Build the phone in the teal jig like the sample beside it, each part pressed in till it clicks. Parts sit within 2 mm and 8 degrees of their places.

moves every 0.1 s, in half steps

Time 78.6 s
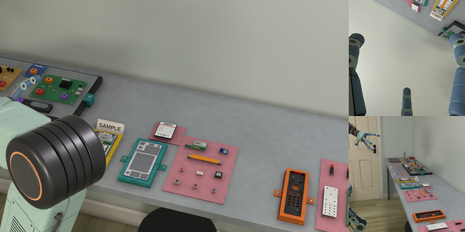C539 R436683475550546573416506554142t500418647i571541647m429541647e467622376

hold
B505500500
B517501500
B532502500
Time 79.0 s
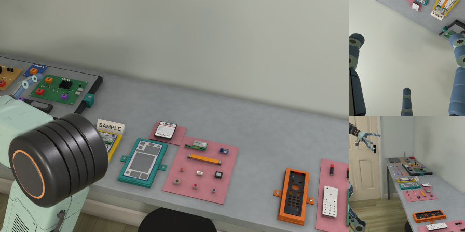C539 R438683478550545574416506554142t500418647i571541647m429541647e469622379

B545502500
B553502500
B556503500
B551503500
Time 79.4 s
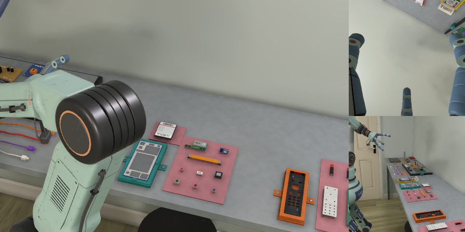C539 R450683499550546573416506554142t500418647i571541647m429541647e480622398

B541502500
B527501500
B511501500
hold
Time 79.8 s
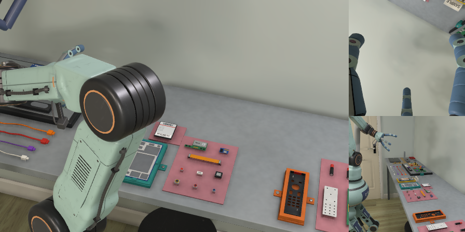C539 R455683508550546573416506554142t500418647i571541647m429541647e486622409

hold
hold
hold
hold
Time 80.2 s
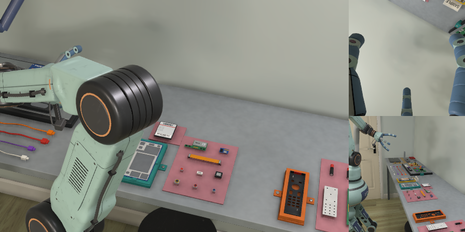C539 R455683507550546573416506554142t500418647i571541647m429541647e486622408

hold
hold
hold
hold
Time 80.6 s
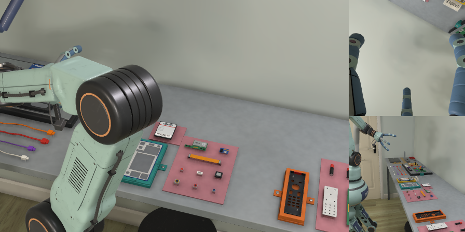C539 R455683507550546573416506554142t500418647i571541647m429541647e486622408

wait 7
Rt500506500i493496501m507496501
Rt500522505i487492503m513492503
Rt500543507i487492503m513492503
Rt500543504i487492501m513492501
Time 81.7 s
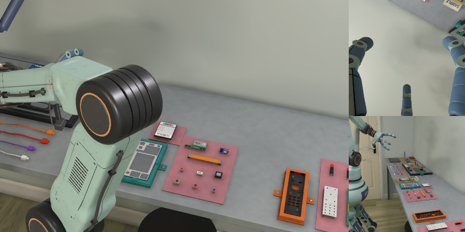C539 R455683507550546573416506554118t500438651i560535649m440535649e486622408

Rt500543498i489494500m511494500
Rt500541491i490495499m510495499
Rt500529492i490495498m510495498
Ri492495498m508495498
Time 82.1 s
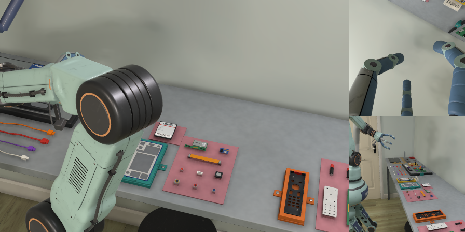C539 R455683507550546573416506554064t500490647i548528649m452528649e486622408

hold
Ri497498499m503498499
hold
hold
R499512504495502503500
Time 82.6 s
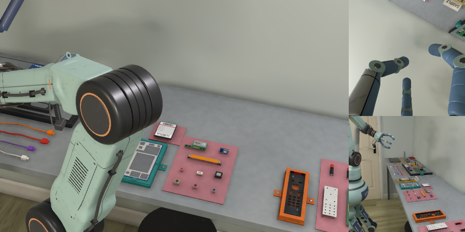C539 R455683507550546573416506554052t500495644i542524647m458524647e486622408

R498526511490506508500
R498538517482510512500
R499548521479514517500
R497556523478516521500
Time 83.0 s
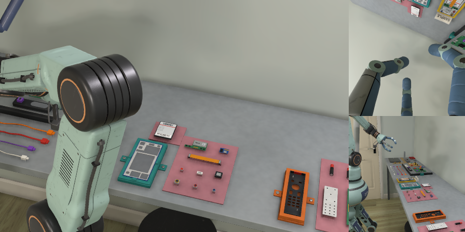C539 R454693510550561562420505560052t500495644i542524647m458524647e478619412

R498558527479516523500
R499558531481518527500
R499558533484520528500
R502554536486520528500
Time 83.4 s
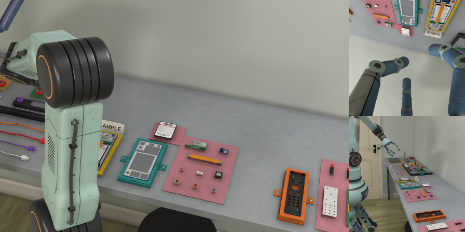C539 R454706517544577545429499570052t500495644i542524647m458524647e467616421

R505552540488520529500
R508552543492522528500
R512550546496522528500
R517546549498524529500
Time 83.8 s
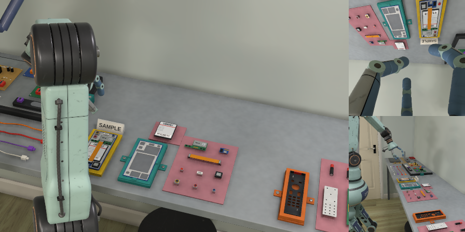C539 R456718526533588534443490582052t500495644i542524647m458524647e461616433

R522544552500526529500
R529544557504526526500
R536542560506526525500
R544540560507528523500
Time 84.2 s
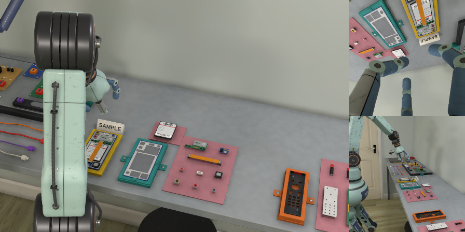C539 R463728538521593530464479591052t500495644i542524647m458524647e460619446

R553540562509528523500
R561540562511530520500
R569538562510530518500
R577538559510530516500
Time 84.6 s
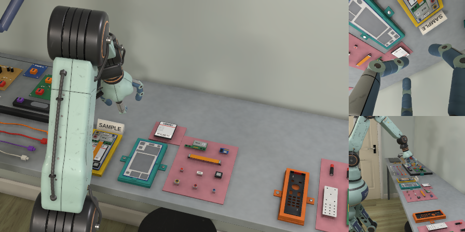C539 R476737552514594532489469595052t500495644i542524647m458524647e463624460

R582540555509530514500
R585542551507530511500
R587544548504528509500
R584550545498526511500
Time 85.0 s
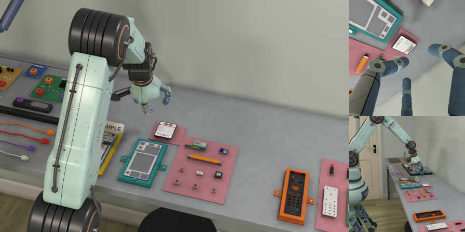C539 R495746563513594532513466593052t500495644i542524647m458524647e471632473

R577556542492524510500
R562564537482518510500
R542566532472510512500
R523556521470504513500
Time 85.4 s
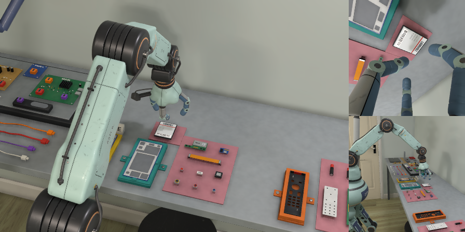C539 R506760570507599515526483595052t500495644i542524647m458524647e480647488

R507544513474502510500
R499532506481500508500
R497522503487500507500
R498512500491500504500
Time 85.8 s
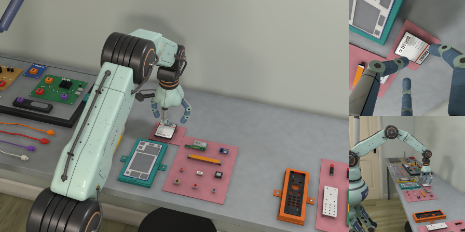C539 R506767571501600502527498596052t500495644i542524647m458524647e483659497

R498508500495500503500
hold
hold
hold
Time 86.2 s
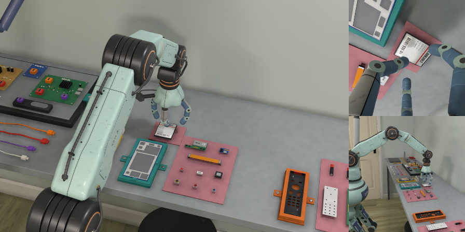C539 R506767571500600500527500596052t500495644i542524647m458524647e483661498

R493512495498498498500
R488524492
R488526494
R491522496
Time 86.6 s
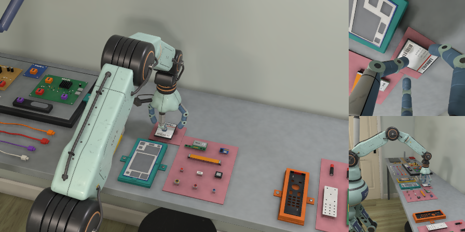C539 R504772569500600499526501597052t500495644i542524647m458524647e482662499

R495520497
R500518498
R500514500
R500508500
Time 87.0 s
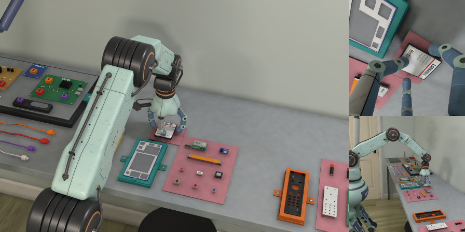C539 R504775569500600499526501597052t500495644i542524647m458524647e483663500

hold
hold
Ri493496500m507496500
hold
Ri493496500m507496500
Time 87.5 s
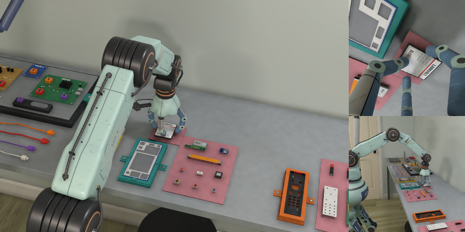C539 R504775569500600499526501597044t500495644i537521647m463521647e483663500

Ri494497500m506497500
Ri494497500m506497500
R500502500i494497500m506497500
Ri494497500m506497500
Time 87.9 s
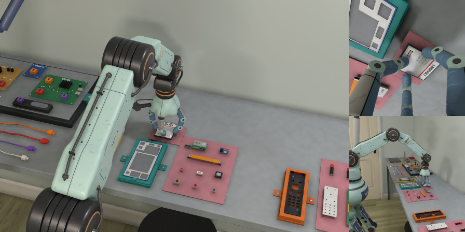C539 R504775569500600499526501597036t500495644i532518647m468518647e483664500

Ri495497500m505497500
R500500500i493496499m507496499
Ri492496498m508496498
Ri491497498m509497498
Ri490499498m510499498
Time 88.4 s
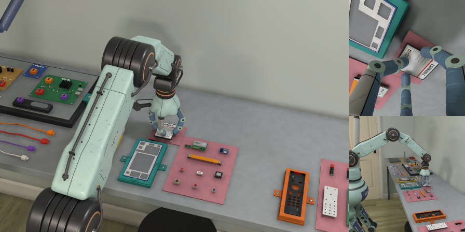C539 R504775569500600499526501597034t500495644i532516647m469516647e483663500

Ri489500498m511500498
R500496500i488501498m512501498
R500492500
R500482500
R500476498
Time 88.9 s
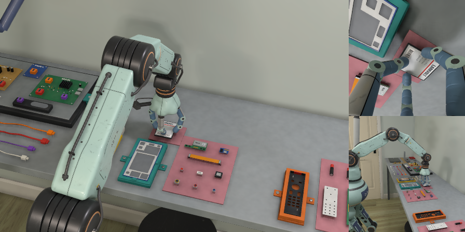C539 R504773569500600499526501597035t500495644i531518648m469518648e482662499

R495470489
R488470476
R480474455
R474480438
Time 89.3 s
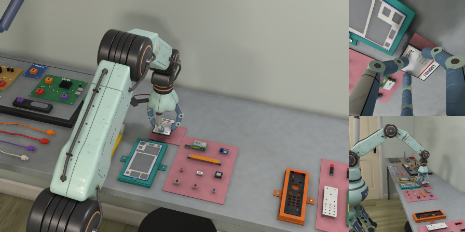C539 R501767564500600499526500597035t500495644i531518648m469518648e481655495

R466486423
R463492416
R465498416
R465504418
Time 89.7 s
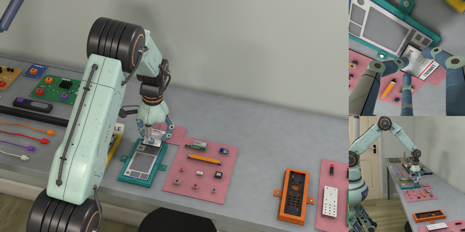C539 R494765547501600500526500597035t500495644i531518648m469518648e477643485

R467508425
R471512435
R479516451
R484516467
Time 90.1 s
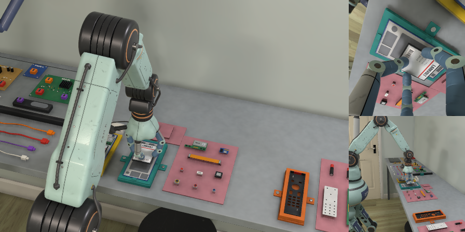C539 R488768533500600500526500597035t500495644i531518648m469518648e475637479

R492514481
R498510492
R500506498
hold
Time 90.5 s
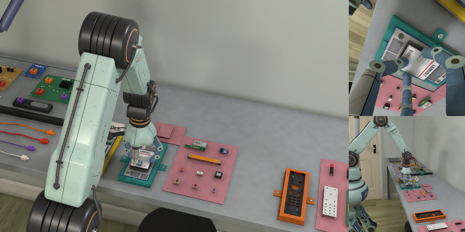C539 R487770530500600499526501597035t500495644i531518648m469518648e475637479

hold
hold
R500506502494500501500
R501512504490502502500
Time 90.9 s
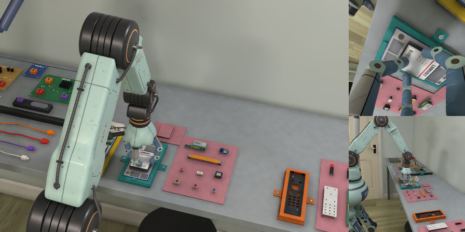C539 R487771530500600496526504596035t500495644i531518648m469518648e475638480

R499512504492502502500
R498508502
R500506500
R502506500
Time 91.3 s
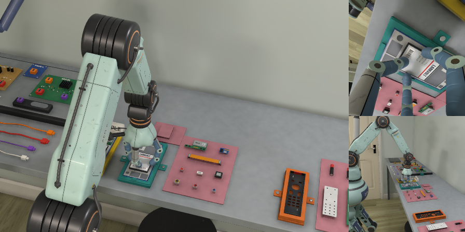C539 R487773531499600494527506596035t500495644i531518648m469518648e475640482

R500510500
R500514500
R500520500
R500526498m507500499
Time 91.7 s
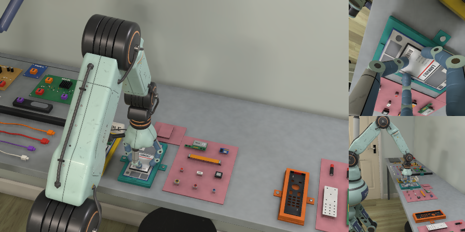C539 R487774531499600495527505596035t500495644i532517647m468517647e475641483

R500524498m507500499
hold
hold
R502508498t500477501i507505500m494505500
R502496498t500463501i506504500m496504500
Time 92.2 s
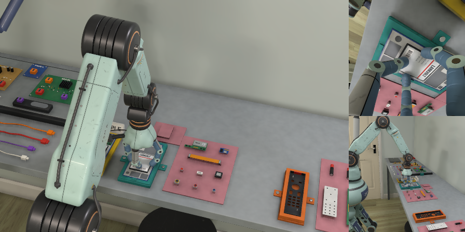C539 R487774531499600496527504596038t500492645i531518647m468518647e475641483

R500494498t500470501i499500499m502500499
R502496500t500490499i490494497m510494497
R509496502t500505497i485491495m515491495
R518496508t500497496i503502496m497502496
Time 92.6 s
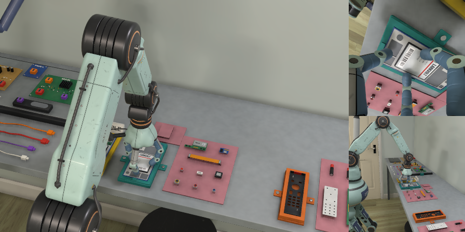C539 R487773531499600494527506596047t500467645i526515644m474515644e476640483

R536494514500498500500t500495500i505503500m495503500
R551494519502498500500t500492498i510506499m490506499
R572492527t500500499i500500499m500500499
R587490532502500500500t500498499i504502500m496502500
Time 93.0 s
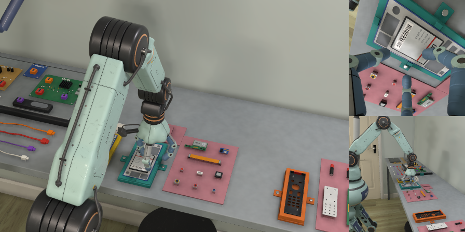C539 R498772535499600495526505596059t500461642i532518642m468518642e480643483

R596490534502500500500t500499499i503502499m497502499
R596490536t500498500i503502500
R596492536502500500500
R594492534
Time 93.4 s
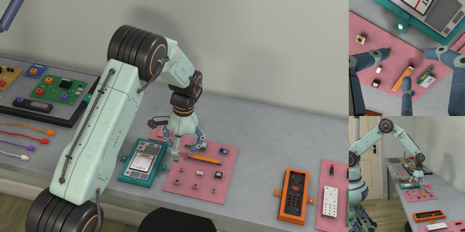C539 R519770543499600496526504596064t500460642i534520642m465520642e490649486

R594494534503500497500
R592496535
R585498532
R574500527502498500500
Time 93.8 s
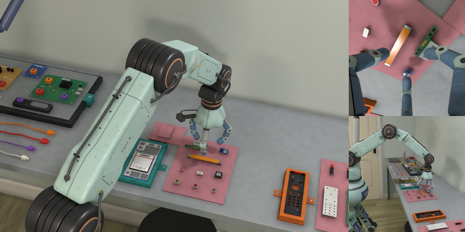C539 R539768550499600497526503596064t500460642i534520642m465520642e499659489

R558504520
R542506515503500497500
R525508511
R512506506
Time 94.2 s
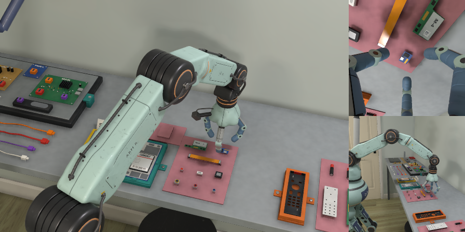C539 R548770553500600499525501597064t500460642i534520642m465520642e504666490

R504506501
hold
hold
hold
R500504500t500506496i490494490m511494491
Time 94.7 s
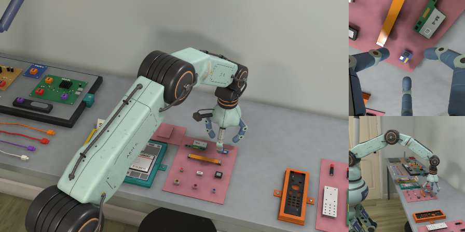C539 R549770553500600499525501597064t500460642i534520642m465520642e504667490

R502510500t500513491i490494491
R502514500502500502500i491495492m510494492
R500512500t500507494i493496497m507495497
R500512498500500500500m505497499
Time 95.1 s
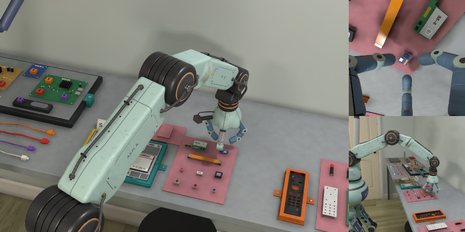C539 R549773554500600500526500597039t500472634i524514633m477514633e505668491

R500514498t500502499i495497500m504497500
R500518500t500504500i496497500m504498500
R500520500t500507500i497498500
R500518500t500503499i498499499m502499499
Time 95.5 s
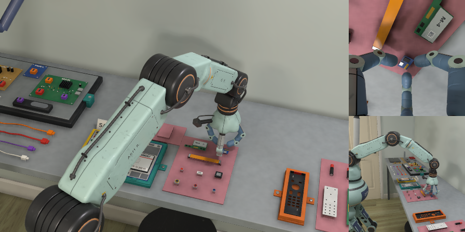C539 R549776553500600500526500597028t500476633i519510633m481511633e505670491

R500518500t500503500i499500500m501499500
R500514500t500501499i496498498m503498498
R500508500t500504498i492496496m507496496
Rt500501499i498499499m502499499
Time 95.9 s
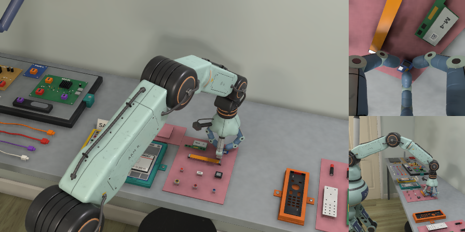C539 R549779553500600500526500597021t500479632i515509631m484509631e505671492

Rt500501501i502501502m498501502
hold
Ri503502502
Rt500505500i496498500m504498500
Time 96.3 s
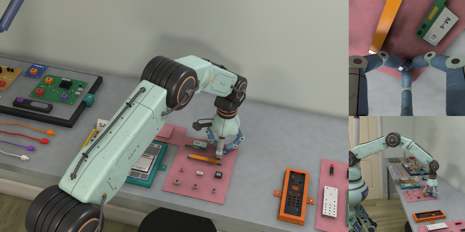C539 R549779553500600500526500597023t500480633i516510633m483510633e505671492

hold
Rt500505500
Rt500504500i496497500m504498500
Rt500504500i496497500m504498500
